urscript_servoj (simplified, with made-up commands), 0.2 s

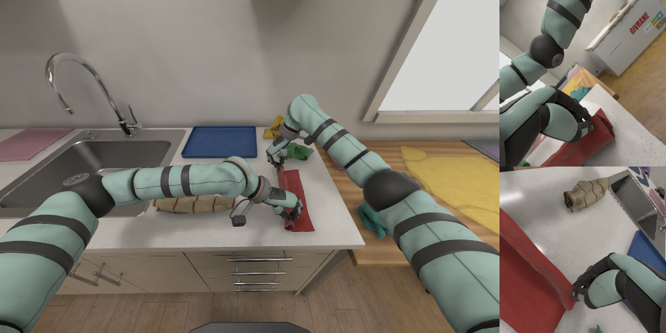R joints 78 28 -38 59 115 -116 -13, 596 -107 963, 0 -30 -96, 0 96 -30, 0, tips 13 37 103, 18 46 105, 3 44 103. L joints 78 36 -67 110 94 -46 7, 387 -106 965, -1 -30 -95, 0 95 -30, 0, tips 14 -37 103, 18 -47 105, 3 -46 104. Torso joints 235. Base. Head 0 35. Camera 154 0 1365, 73 0 -68, 0 -100 0
right: servoj([1.3605, 0.4966, -0.6594, 1.0233, 2.0006, -2.0270, -0.2284])
right: rq_move(255)
right: set_thumb([0.013, 0.037, 0.103])
right: set_index([0.018, 0.046, 0.105])
right: set_middle([0.003, 0.044, 0.103])
left: servoj([1.3537, 0.6365, -1.1760, 1.9192, 1.6369, -0.8002, 0.1231])
left: rq_move(255)
left: set_thumb([0.014, -0.037, 0.103])
left: set_index([0.018, -0.047, 0.105])
left: set_middle([0.003, -0.046, 0.104])
set_torso([0.235])
set_base([0.000, 0.000, 0.0000])
set_head([0.0000, 0.6109])

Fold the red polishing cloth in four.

right: servoj([1.3724, 0.4655, -0.6831, 1.0049, 1.9607, -2.0159, -0.2225])
right: set_thumb([0.017, 0.062, 0.089])
right: set_index([0.016, 0.026, 0.095])
right: set_middle([0.004, 0.039, 0.100])
left: servoj([1.2980, 0.6660, -1.1618, 1.9386, 1.6347, -0.7642, 0.0612])
left: set_thumb([0.016, -0.062, 0.088])
left: set_index([0.016, -0.028, 0.096])
left: set_middle([0.004, -0.038, 0.100])
